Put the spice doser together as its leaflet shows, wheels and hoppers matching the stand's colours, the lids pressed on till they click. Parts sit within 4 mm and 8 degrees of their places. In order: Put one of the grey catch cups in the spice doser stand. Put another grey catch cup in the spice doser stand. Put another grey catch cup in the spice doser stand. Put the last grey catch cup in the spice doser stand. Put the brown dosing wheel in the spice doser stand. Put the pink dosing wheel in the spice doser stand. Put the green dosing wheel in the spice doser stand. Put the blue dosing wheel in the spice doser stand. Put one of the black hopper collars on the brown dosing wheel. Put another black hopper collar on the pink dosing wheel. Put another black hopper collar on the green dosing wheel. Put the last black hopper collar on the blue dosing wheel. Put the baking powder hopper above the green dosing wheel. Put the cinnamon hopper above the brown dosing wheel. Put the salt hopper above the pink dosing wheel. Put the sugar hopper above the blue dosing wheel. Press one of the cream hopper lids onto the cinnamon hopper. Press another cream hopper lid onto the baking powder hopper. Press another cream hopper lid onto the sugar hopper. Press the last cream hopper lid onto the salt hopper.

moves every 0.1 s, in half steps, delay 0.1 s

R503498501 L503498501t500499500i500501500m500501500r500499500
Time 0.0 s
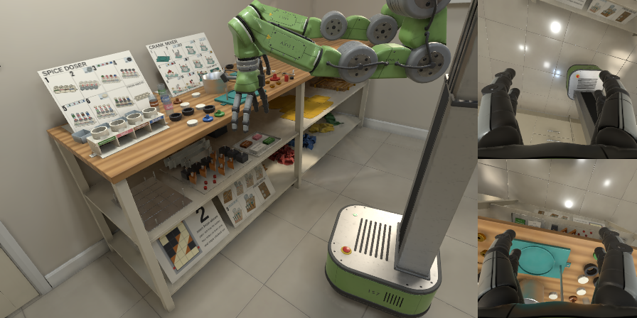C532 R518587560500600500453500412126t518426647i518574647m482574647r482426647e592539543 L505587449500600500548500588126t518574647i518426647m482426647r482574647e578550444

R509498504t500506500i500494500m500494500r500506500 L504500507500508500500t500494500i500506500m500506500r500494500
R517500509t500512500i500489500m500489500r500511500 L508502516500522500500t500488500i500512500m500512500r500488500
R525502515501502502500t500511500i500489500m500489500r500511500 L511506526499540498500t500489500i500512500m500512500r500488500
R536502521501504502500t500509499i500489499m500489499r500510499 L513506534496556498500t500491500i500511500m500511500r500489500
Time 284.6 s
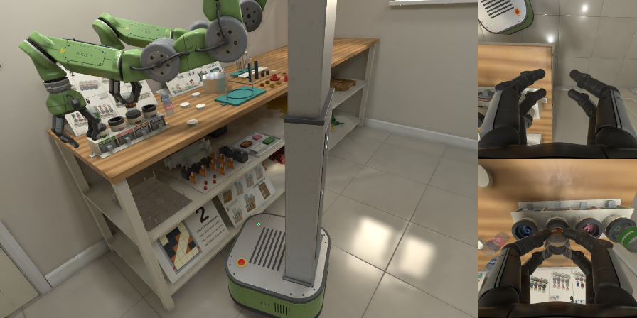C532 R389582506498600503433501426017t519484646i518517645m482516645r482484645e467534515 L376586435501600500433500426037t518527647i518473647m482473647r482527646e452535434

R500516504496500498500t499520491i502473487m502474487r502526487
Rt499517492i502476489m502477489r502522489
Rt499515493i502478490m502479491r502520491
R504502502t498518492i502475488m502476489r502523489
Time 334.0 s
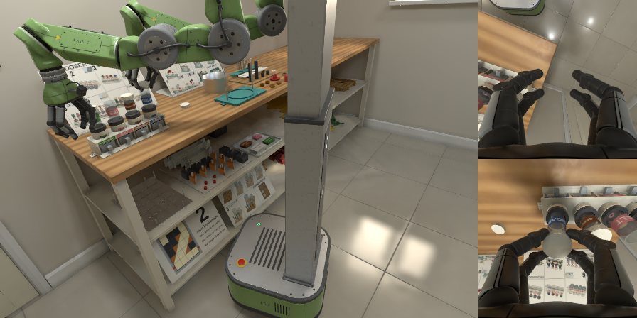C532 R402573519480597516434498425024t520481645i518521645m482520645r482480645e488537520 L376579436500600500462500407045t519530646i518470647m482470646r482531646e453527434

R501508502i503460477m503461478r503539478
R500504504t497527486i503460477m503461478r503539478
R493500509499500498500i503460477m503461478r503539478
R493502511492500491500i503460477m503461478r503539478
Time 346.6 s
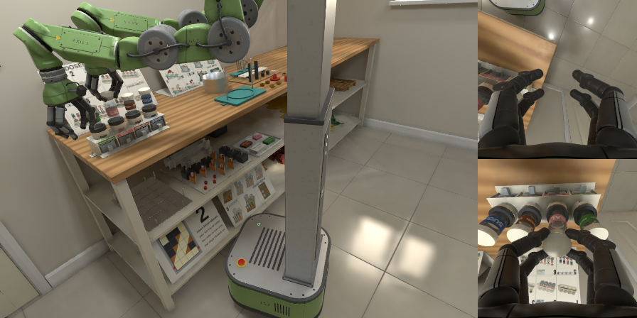C532 R377572492479596520433501426022t521482645i518520645m482520645r482479645e463524504 L376579436500600500462500407045t519530646i518470647m482470646r482531646e453527434

Rt496525488i502461478m502460477r502541477
Ri502461478m502460477r502541477
Ri503461478m503460477r503541477
Rt497525487i503461478m503460476r503541477
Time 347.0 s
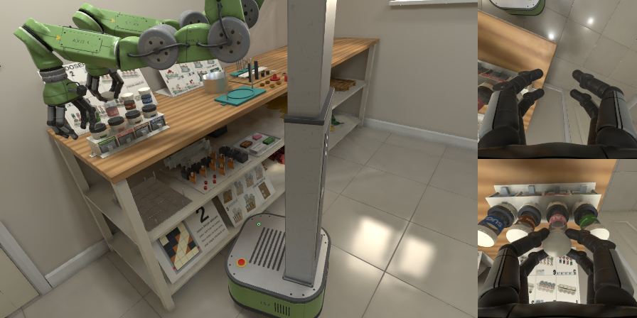C532 R377572492479596520433500426022t520481645i518520645m482521645r482479645e463524504 L376579436500600500462500407045t519530646i518470647m482470646r482531646e453527434

Ri503461478m503460476r503541477
Ri503461478m503460476r503541476
R504498502i503461478m503460476r503541476
Ri503461478m503460476r503541476
Ri503461478m503460476r503541476
R503502501i503461478m503460476r503541476
R503510498499500498500i503461478m503460476r503541476
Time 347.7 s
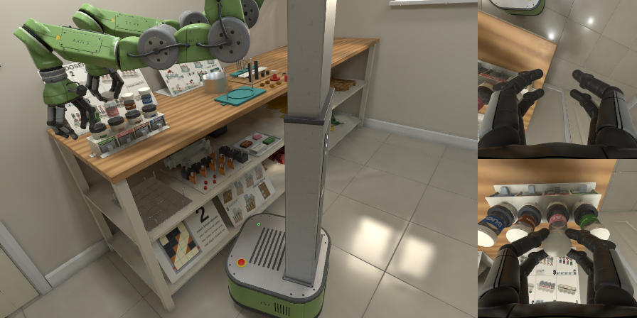C532 R377572492478596520433500426023t520481645i518520645m482521645r482479645e464524504 L376579436500600500462500407045t519530646i518470647m482470646r482531646e453527434

R503514498498500497500i503461478m503460476r503541476
R503512501i503461478m503460476r503541476
R499508505499500498500i503461478m503460476r503541476
R494500510499500498500i503461478m503460476r503541476
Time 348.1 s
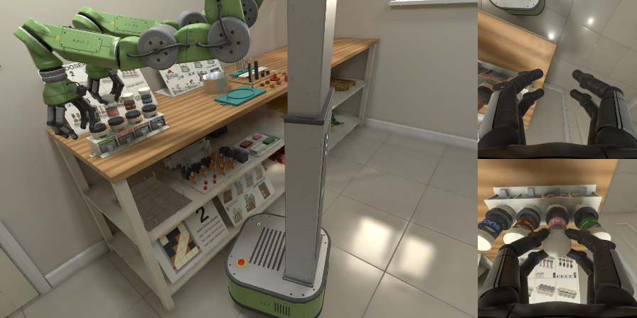C532 R377574492480596519433501426023t520481645i518520645m482521645r482479645e463525504 L376579436500600500462500407045t519530646i518470647m482470646r482531646e453527434

R493498511492500491500i503461478m503460476r503541476
R494504510480500479500i503461478m503460476r503541476
R497506507475500473500i504461478m504460476r504541476
R500510504474500471500i504461478m504460476r504541476e446430523 Le496502500
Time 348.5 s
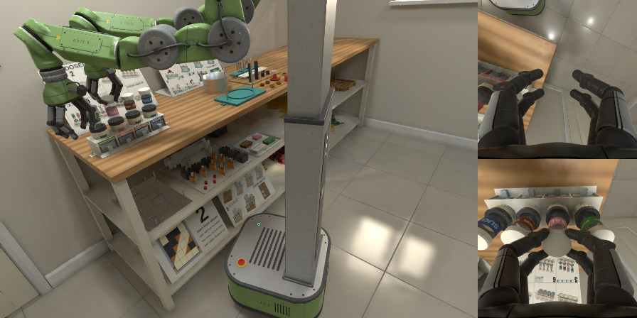C532 R376575493487598513433502425023t520481645i518520645m482521645r482479645e458520506 L376579436500600500462500407045t519530646i518470647m482470646r482531646e453527434

R504508502479500480500i504461478m504460476r504541476e457444518
R505502501489500490500i504461478m504460476r504541476
Ri504461478m504459476r504541476
Ri504461478m504459476r504541476
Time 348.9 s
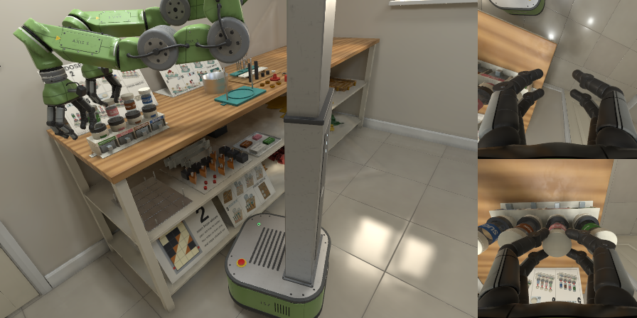C532 R376578493502600500433502425023t520481645i518520645m482521645r482479645e450510509 L376579436500600500462500407045t519530646i518470647m482470646r482531646e453527434

Ri504461478m504459476r504541476
Ri504461478m504459476r504541476
Ri504461478m504459476r504541476
R505498501i504461478m504459476r504541476
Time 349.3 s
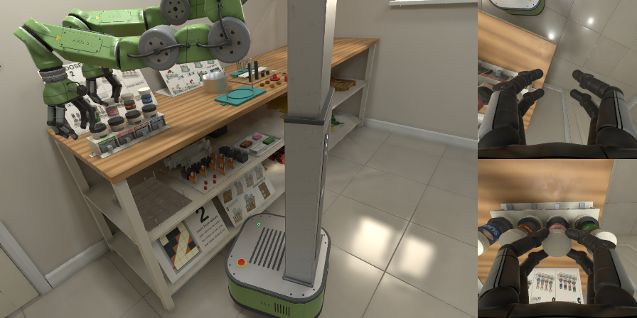C532 R376577493502600500433502425023t520481645i518520645m482521645r482479645e450510509 L376579435500600500462500407045t519530646i518470647m482470646r482531646e453527434

Ri504461478m504459476r504541476
Ri504461478m504459476r504541476
Ri504461478m504459476r504541476
Ri504461478m504459475r504541476
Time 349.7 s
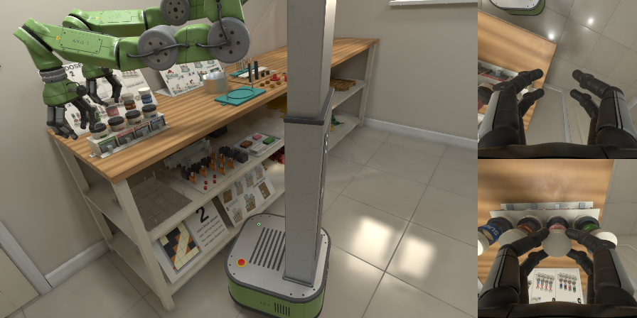C532 R376577493502600500433502425023t520481645i518520645m482521645r482479645e451510509 L376579436500600500462500407045t519530646i518470647m482470646r482531646e453527434

Ri505461478m504459475r504541476
R505504501i505461478m504459475r504541476
R505512501i505461478m505459476r505541476
R505516501i505462478m505459476r505541476
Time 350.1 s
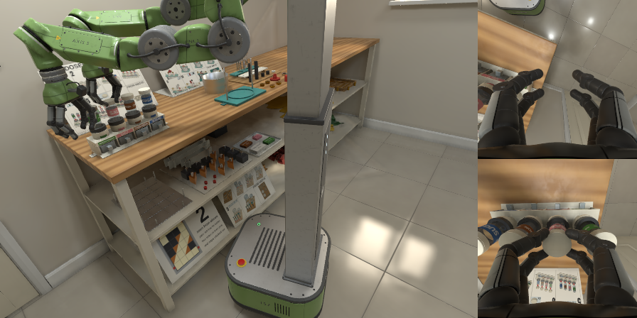C532 R376578493502600500433502425023t520481645i518520645m482521645r482479645e451510509 L376579436500600500462500407045t519530646i518470647m482470646r482531646e453527434

R507520500i505462478m505460476r505541476
Rt496525488i505462479m505460476r505541476
R507516503i505462479m505460476r505541476
R507500503i505462479m505460476r505541476
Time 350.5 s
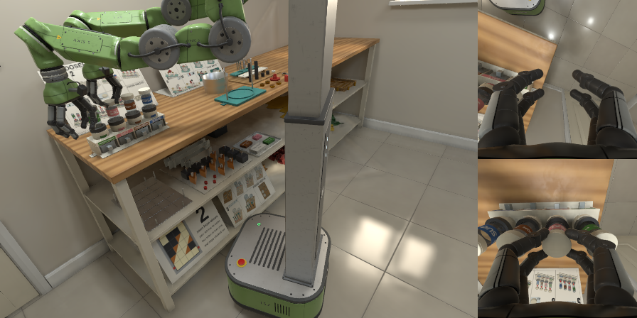C532 R376578493501600500433501425022t520481645i518519645m482520645r482478645e450511509 L377579436500600500462500407045t519530646i518470647m482470646r482531646e453527434

R507484503i505462479m505460476r505541476
R505482501t497526487i505462479m505460476r505541476
Ri505462479m505460476r505541476
Ri505462479m505460476r505541476
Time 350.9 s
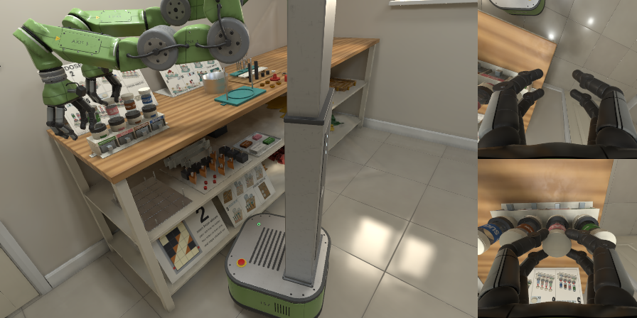C532 R376576493502600500433502425023t520481645i518519645m482520645r482478645e451510509 L376579436500600500462500407045t519530646i518470647m482470646r482531646e453527434

Ri505462479m505460476r505541476
Ri505462479m505460476r505541476
Ri505462479m505460476r505541476
R504504502i505463479m505460476r505541476
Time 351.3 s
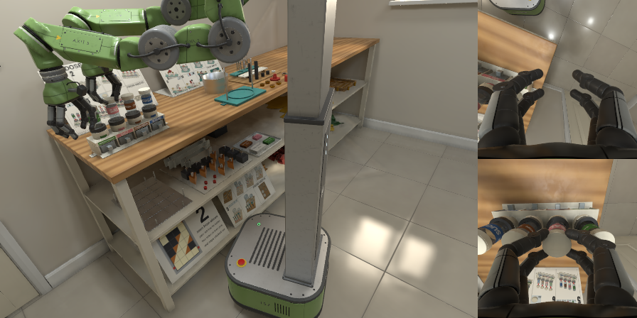C532 R376576493502600500434501425023t520481645i518519645m482520645r482478645e451510509 L376579436500600500462500407045t519530646i518470647m482470646r482531646e453527434

R504514502i505463479m505460476r505541476
R505516501i506463480m505460477r505541476
R505508501i506463480m505460477r505541476
Ri506463480m505460477r505541476
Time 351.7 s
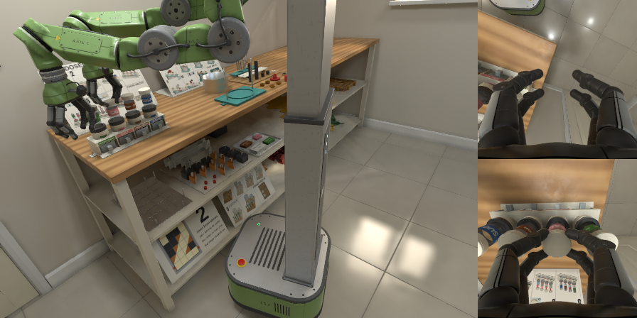C532 R376578493502600500433501425023t520481645i518519645m482520645r482478645e451511509 L376579436500600500462500407045t519530646i518470647m482470646r482531646e453527434

Ri506463480m505460477r505541476
Ri506463480m505460477r505541476
Rt499514495i503479492m503478491r503523491
Rt500500501i500499500m500499500r500501500
Rt500499500i500501500m500501500r500499500
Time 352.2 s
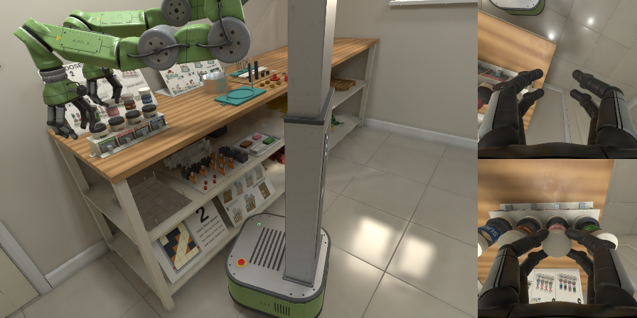C532 R376578493502600500433501425023t520481645i518520645m482521645r482478645e451511509 L376579436500600500462500407045t519530646i518470647m482470646r482531646e453527434

Rt499499500i500501500m500501500r500499500
Rt499499499i500501500m500501500r500499500
R504504502t499498500i500502500m500502500r500499500
Rt499493500i500507500m500506500r500495500
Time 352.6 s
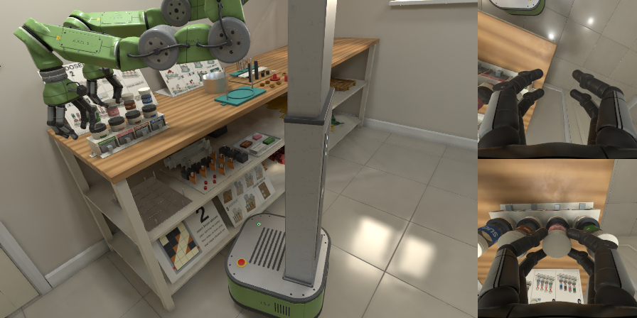C532 R376578493502600500433501425028t520478646i518522645m482523645r482475646e451511509 L376579436500600500462500407045t519530646i518470647m482470646r482531646e453527434

Rt499491501i500509501m500507501r500494501
Rt499492501i500507501m500506501r500494501
Rt499497501i500503501m500503501r500498501
R507484503
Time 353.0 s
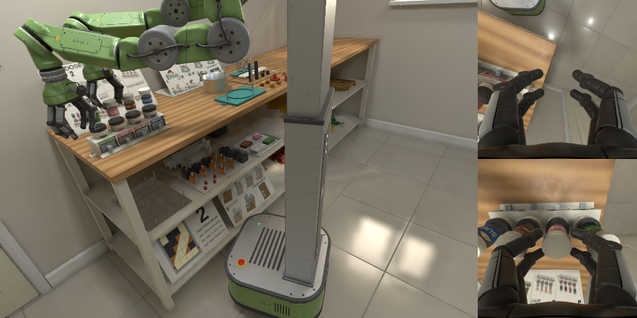C532 R376579493502600500433502425044t519470646i518530646m482530646r482469646e451511509 L376579436500600500462500407045t519530646i518470647m482470646r482531646e453527434

R508464505t500501500r500501500
R520446521500498500500
R544442546500494500500
R569452576500490500500
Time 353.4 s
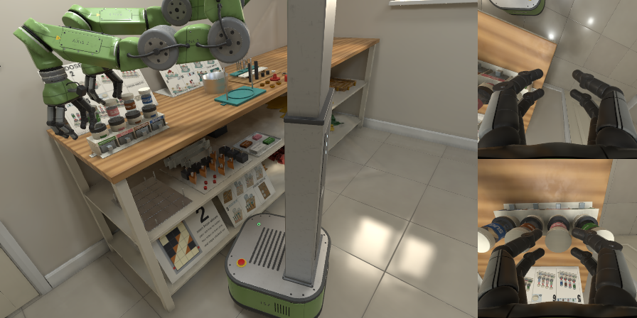C532 R377573494502600500434501425045t518469647i518530646m482531647r482469647e452511510 L376579435500600500462500407045t519530646i518470647m482470646r482531646e453527434

R587472599500484500500
R597492612499480498500
R601506614501476497500
R598514614501476497500 L503498501
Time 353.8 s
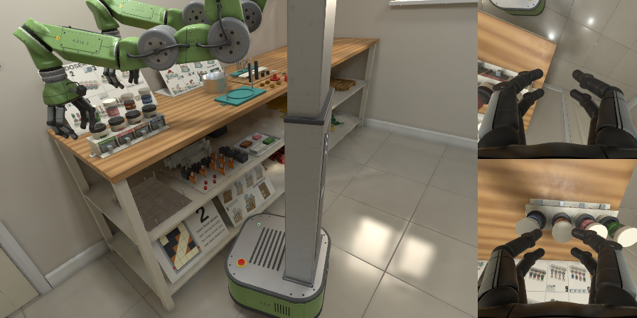C532 R392566512500600499442499419045t519469647i518530646m482531647r482469647e468519520 L376579436500600500462500407045t519530646i518470647m482470646r482531646e453527434

R597516612502476499500
R591516606502478499500
R582514593502482496500
R566512575502488496500e545514520
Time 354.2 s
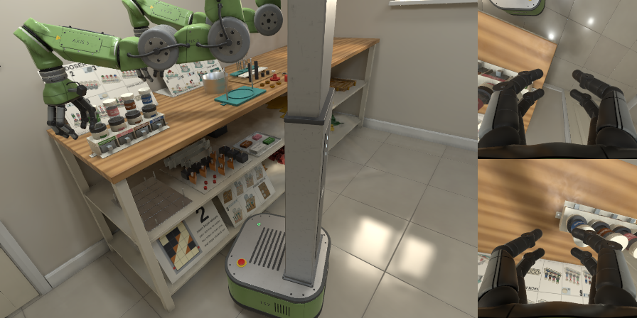C532 R411569534498600499456499410045t519469647i518530646m482531647r482469647e487525529 L376579436500600500462500407045t519530646i518470647m482470646r482531646e453527434

R550510556501492497500e532518514
R533508536e515516510 Le498494501
R515502517501498497500
hold
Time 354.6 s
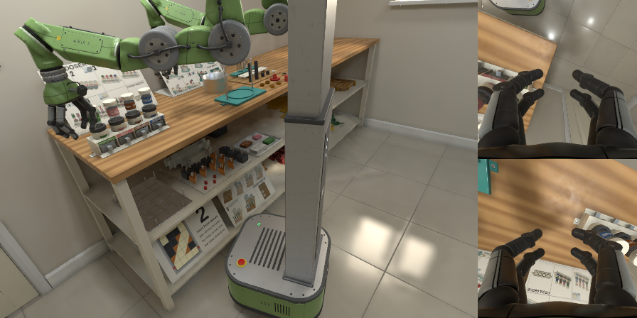C532 R421571546499600499462499408045t519469647i518530646m482531647r482469647e495529532 L376579436500600500462500407045t519530646i518470647m482470646r482531646e453528434

hold
hold
hold
hold
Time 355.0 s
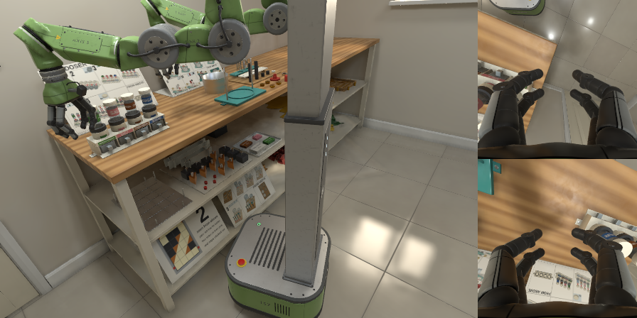C532 R422571547500600500462500407045t519469647i518530646m482531647r482469647e495528532 L376579436500600500462500407045t519530646i518470647m482470646r482531646e453527434

hold
R502500499
hold
hold
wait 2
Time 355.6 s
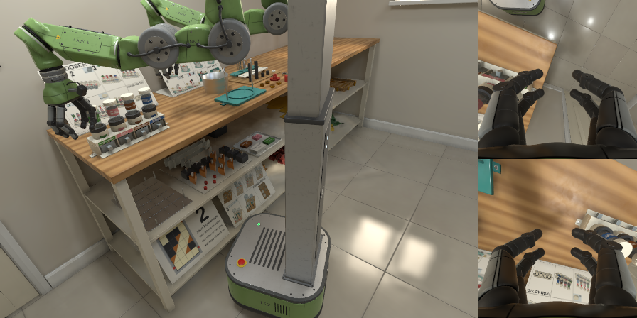C532 R421571547500600500462500407045t519469647i518530646m482531647r482469647e495529532 L376579436500600500462500407045t519530646i518470647m482470646r482531646e453527434

hold
hold
hold
hold
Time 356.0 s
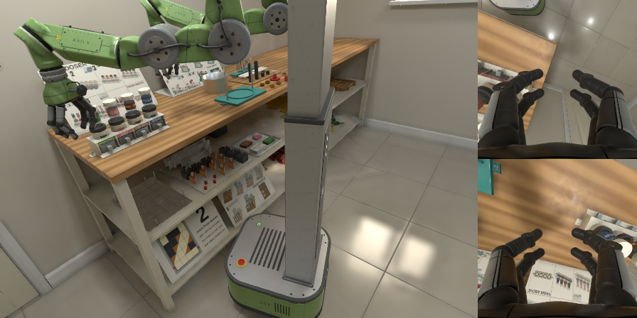C532 R422571547500600500462500407045t519469647i518530646m482531647r482469647e495529532 L376579436500600500462500407045t519530646i518470647m482470646r482531646e453527434

hold
hold
hold
hold
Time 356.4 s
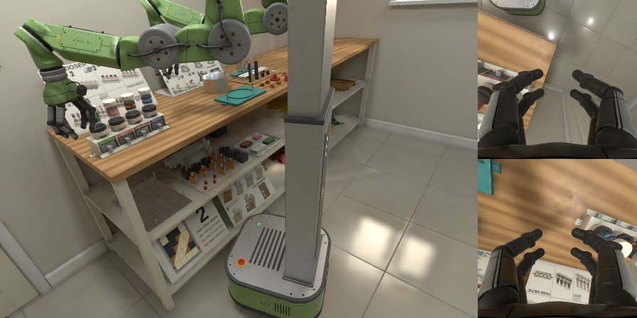C532 R422571547500600500462500407045t519469647i518530646m482531647r482469647e495529532 L376579436500600500462500407045t519530646i518470647m482470646r482531646e453527434

done
